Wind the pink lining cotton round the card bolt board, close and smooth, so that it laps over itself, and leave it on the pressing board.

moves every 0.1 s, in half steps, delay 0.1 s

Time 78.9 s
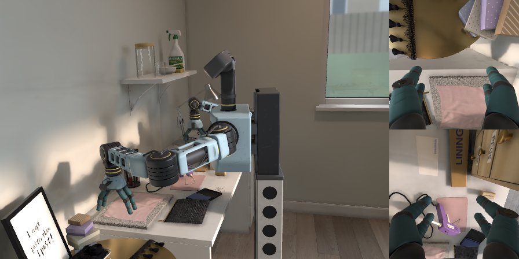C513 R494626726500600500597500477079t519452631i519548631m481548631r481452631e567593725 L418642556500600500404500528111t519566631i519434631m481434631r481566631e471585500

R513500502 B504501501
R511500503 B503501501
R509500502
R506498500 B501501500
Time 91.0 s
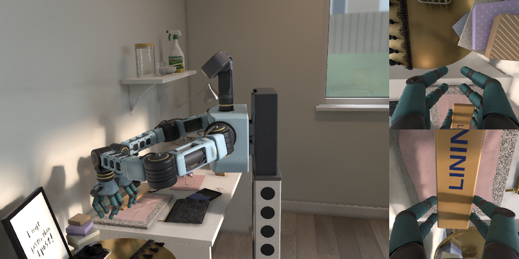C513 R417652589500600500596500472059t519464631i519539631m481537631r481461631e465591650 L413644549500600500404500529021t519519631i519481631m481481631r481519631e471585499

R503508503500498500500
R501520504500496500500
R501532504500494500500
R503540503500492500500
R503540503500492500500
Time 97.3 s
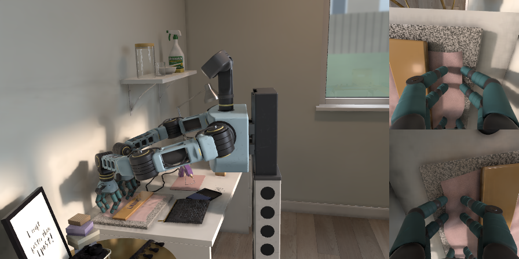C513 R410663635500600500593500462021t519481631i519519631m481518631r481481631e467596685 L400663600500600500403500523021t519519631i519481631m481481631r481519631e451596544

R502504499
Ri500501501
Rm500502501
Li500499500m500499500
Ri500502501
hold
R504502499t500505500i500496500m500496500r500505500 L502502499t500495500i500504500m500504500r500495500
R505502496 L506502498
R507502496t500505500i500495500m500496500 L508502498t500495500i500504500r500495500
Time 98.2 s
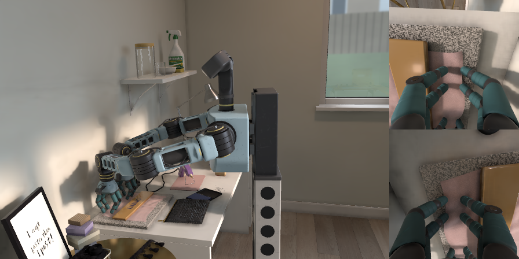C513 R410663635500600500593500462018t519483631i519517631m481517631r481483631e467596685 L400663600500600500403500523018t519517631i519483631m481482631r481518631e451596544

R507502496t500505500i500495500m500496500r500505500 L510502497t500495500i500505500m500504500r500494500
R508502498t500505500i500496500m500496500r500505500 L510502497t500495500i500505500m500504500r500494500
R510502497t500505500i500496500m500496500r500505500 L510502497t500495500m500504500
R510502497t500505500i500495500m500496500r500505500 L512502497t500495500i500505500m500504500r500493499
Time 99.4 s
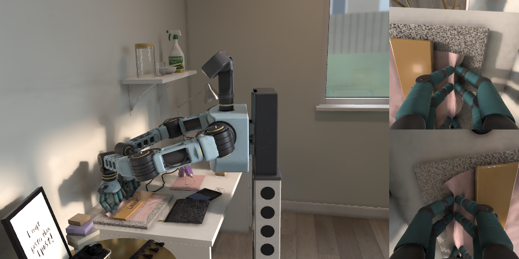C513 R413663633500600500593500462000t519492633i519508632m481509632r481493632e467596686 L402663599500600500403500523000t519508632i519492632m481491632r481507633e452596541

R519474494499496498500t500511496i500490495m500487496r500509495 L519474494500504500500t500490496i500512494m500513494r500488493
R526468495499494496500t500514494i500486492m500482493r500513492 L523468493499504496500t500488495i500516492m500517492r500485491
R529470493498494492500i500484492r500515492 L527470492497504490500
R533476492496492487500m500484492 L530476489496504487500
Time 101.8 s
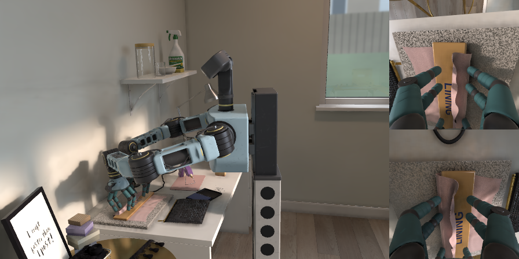C513 R428658629516599495595483472045t518469631i519531631m481531631r481469631e469596690 L418658594516599495405517528046t519531631i519469631m481469631r481531631e453595534

R531494491 L531492491
R531494491 L531496491
R533496490 L535496490
R535498490 L536498489
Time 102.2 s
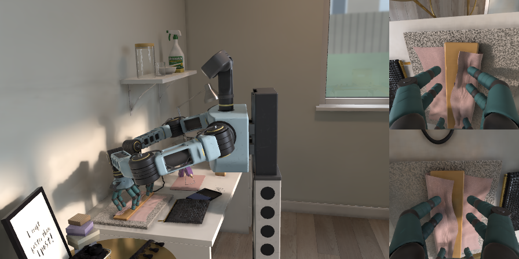C513 R433657628516599495595483472045t518469631i519531631m481531631r481469631e469596692 L423657593516599495405517528046t519531631i519469631m481469631r481531631e454595530

R536502489 L535502490
R535504490 L533504490
R533506490 L531506491
R529504492 L529504492
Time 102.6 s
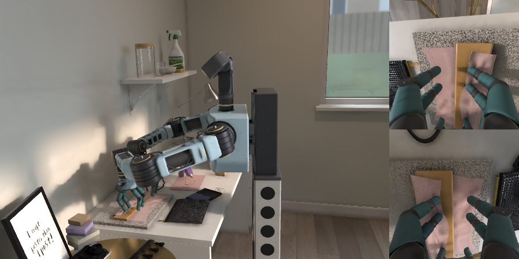C513 R439658626516599495594483472045t518469631i519531631m481531631r481469631e470597693 L428658591516599495405517528046t519531631i519469631m481469631r481531631e455595526

R519502494 L521502494
hold
hold
R502500501 L502500501
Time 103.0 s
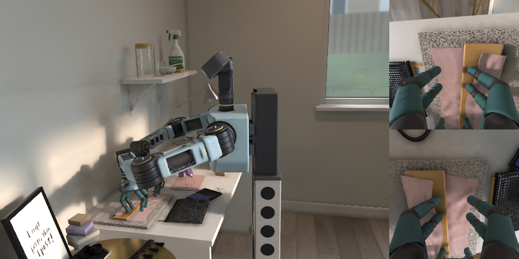C513 R441658625517598495594483472045t518469631i519531631m481531631r481469631e470598694 L431658590516599495405517528046t519531631i519469631m481469631r481531631e456596525

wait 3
R506490500501502504500t500506500i500494500m500494500r500506500 L503490497501498504500t500494500i500506500m500505500r500494500
R510482499502504508500t500503499i500495499m500496499r500505499 L508482493502496508500t500488500i500512500m500512500r500488500
R521476500503506512500t500513497i500480495m500480495r500520495 L516476485503492512500t500491500i500509500m500508500r500491500
R532480501504508513500t500505500i500495500m500495500r500505500 L525480478502490514500t500492498i500513497m500513497r500487497
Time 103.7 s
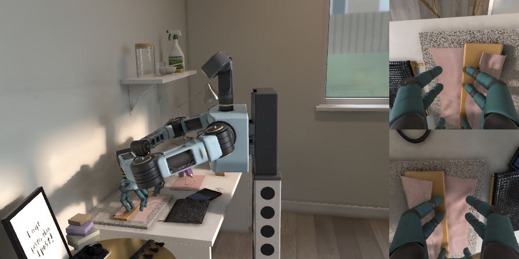C513 R442657625514599496595485471037t518473631i519527631m481527631r481473631e471597695 L431657590514599496405514526031t519524631i519476631m481475631r481525631e457595522

R540494501504508513500i500497501m500497501r500503501 L530494475502490514500t500497500i500504500m500504500r500496500
R540510501506508515500t500502501i500501502m500500502r500499502 L529508473502490514500t500492498i500513496m500512497r500487496e521494456
R534524501506508515500t500509498i500486496m500486496r500514496 L525524478504490513500t500483493i500525488m500524489r500475488
R525532499506508513500t500502500i500498500m500498500r500502500 L518532484504490513500t500498499i500504499m500504499r500496499
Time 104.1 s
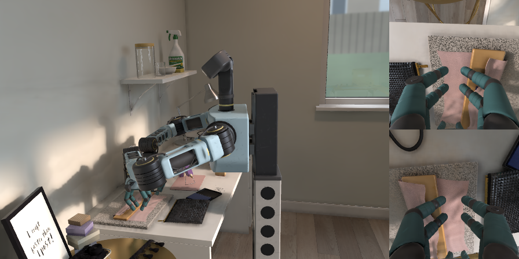C513 R447656626505600498594494466024t518479631i519520631m481520631r481480631e472597698 L436656586505600498402506521013t519516629i519486629m481486629r481514629e460594515

R515534500503506510500t500509497i500486495m500486495r500514495 L512534490503492510500t500507503i500490504m500491504r500510504
R509532502t500497501i500506502m500506502r500494502 L507532494
R504524501 L503524497
R504518501t500495502m500508503 L502518499m500496501r500504501
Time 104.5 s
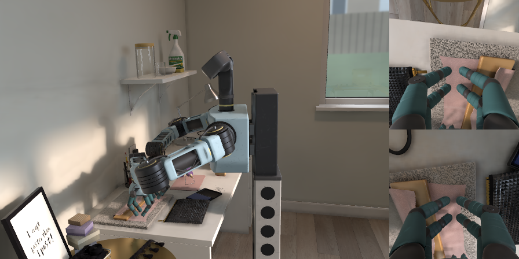C513 R449662626500600500593500463012t518484630i519513629m481513629r481487629e473599698 L437662584500600500401500517018t519518631i519484630m481483631r481516631e462596512

hold
L502504501
hold
Lr500501500
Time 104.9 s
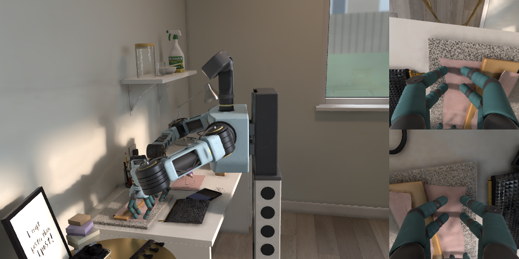C513 R450663626500600500593500463020t518481631i519518631m481518631r481482631e473600698 L437663584500600500401500517021t519519631i519482631m481481631r481519631e462596513

hold
Ri500502501 Li500498500
R500502500t500504500i500496500m500495500r500504500 L500502500t500495500i500504500m500505500r500496500
R497502503 L498502501
R495502504t500505500i500496500m500495500r500504500 L496502501t500495500m500505500r500495500
R495502504t500505500i500496500m500495500r500504500 L494502502t500495500i500504500m500505500r500495500
R495502504t500505500i500496500m500495500r500504500 L494502502t500495500i500504500m500505500r500495500
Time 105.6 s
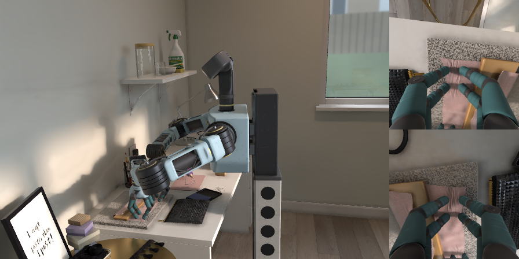C513 R449663626500600500593500463014t518485631i519515631m481514631r481485631e473599698 L437663584500600500401500517014t519515631i519485631m481485631r481515631e462596513

R493502504t500505500i500496500m500495500r500504500 L494502502t500495500i500505500m500505500r500495500
Rt500505500i500496500m500495500r500504500 L494502502t500495500i500505500m500506500r500495500
R495502504t500505500i500496500m500495500r500504500 L494502502t500494500i500505500m500506500r500495500
R497502503t500505500i500496500m500495500r500504500 Lt500494500i500505500m500506500r500495500
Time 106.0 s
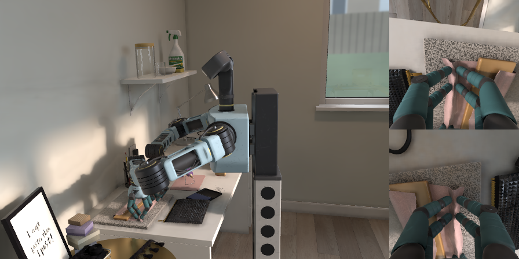C513 R448663626500600500593500463005t518490631i519511631m481509631r481490631e473599698 L435663584500600500401500517004t519510631i519490631m481491631r481509631e461596514

R496502501t500505500i500495500m500494500r500504500 Lt500494500i500505500m500506500r500495500
Rt500505500i500495500m500494500r500505500 L500502500t500494500i500505500m500507499r500494500
Rt500506500i500495500m500493499 Lt500499499i500507499m500508499r500493499
R499500502t500503499i500493499r500507499 L500500500i500506499m500504499r500494499
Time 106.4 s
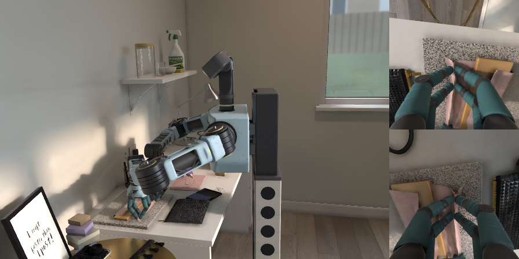C513 R447663627500600500593500463000t518493632i519509632m481507633r481491632e473599698 L435663584500600500401500517000t519507633i519491633m481492633r481508633e461596514

R499494502500498500500t500502499i500497499r500508499 L500496500500502500500t500492497i500509496m500510496r500491496
R497484503500496500500t500506498i500494498m500493497r500506498 L496486501500504500500t500488495i500512494m500515492r500486493
R491474505501494502500t500510496i500489495m500487494r500511495 L490476503501506502500t500485494i500516492m500519490r500483491
R483466507501494504500t500513495i500484493m500482491r500515492 L487470504501506504500
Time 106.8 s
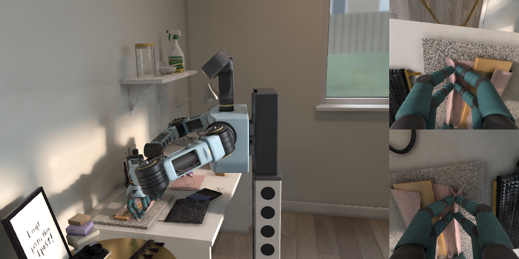C513 R447662627500600500593500464000t518493633i519509633m481507634r481492633e473598698 L434662584500600500402500518000t519508633i519492632m481492633r481508633e461596514

R476466509503494510500t500513493i500482491m500481490r500517491 L481470506503506510500
R470474511504494513500 L473474508502508514500
R466482512505492515500t500513494 L469480509503508516500
R464492513507492517500 L468490511503508518500
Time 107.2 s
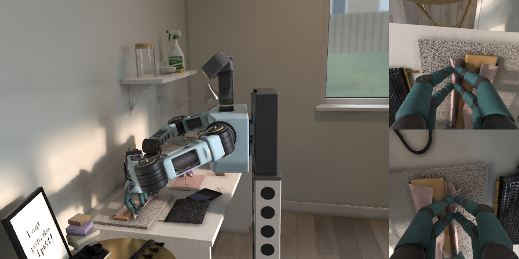C513 R442657628495600501595505468000t518493632i519509632m481507633r481492633e472595699 L430657585495600501403495522000t519507633i519492632m481492633r481508633e460594514

R464500513507492517500i500483492 L468498511505508517500
R470506511506494515500 L471504508505506515500
R478510509503496512500 L479506506503504512500
R487510506502498508500 L488506503500502508500
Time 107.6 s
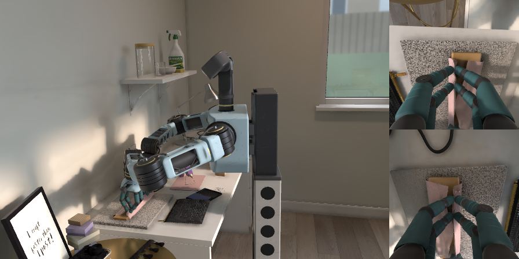C513 R436657630486599504595515472000t518493633i519509632m481507633r481492633e472595698 L425657587486599504404485526000t519507633i519492632m481492633r481508633e460594514

R495506504 L494504502
hold
L500500500501500502500
L502500499
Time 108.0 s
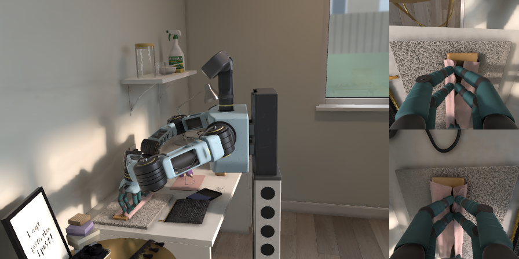C513 R435658631484599505595517473000t518494633i519509632m481507633r481492633e472595698 L423658587484599504405483526000t519507633i519492632m481492633r481508633e460594515

hold
Rm500482491r500516492 Lt500487494i500516492m500518491
Rt500504496i500492495m500491494r500507495 L502500499500502500500t500495497i500507495m500509495r500492495
R501500502t500488499i500509498m500510498r500490498 Lt500511499i500490498m500491498r500510498
